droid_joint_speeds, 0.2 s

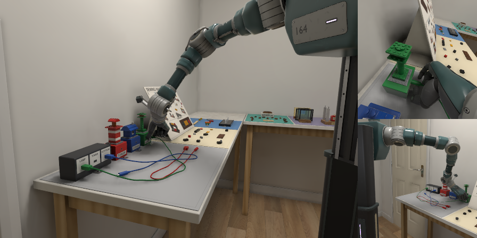R joints 70 73 -123 84 -136 66 1, 368 -602 27, 34 -26 -90, -63 -78 -1, 13, tips 17 27 106, 17 67 107, 6 44 71, -10 40 62, -22 40 57. Torso joints 827. Base. Camera 524 428 281, -27 -95 -15, -96 27 1

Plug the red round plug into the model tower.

[0.00, 0.01, 0.00, 0.02, -0.01, 0.01, 0.01, 0.87, 0.000, 0.000, 0.000, 0.000, 0.000, 0.000, 0.000, 0.000, 0.007, 0.000, -0.001, 0.007, -0.002, 0.001, 0.005, 0.000, -0.001, 0.001, 0.00]
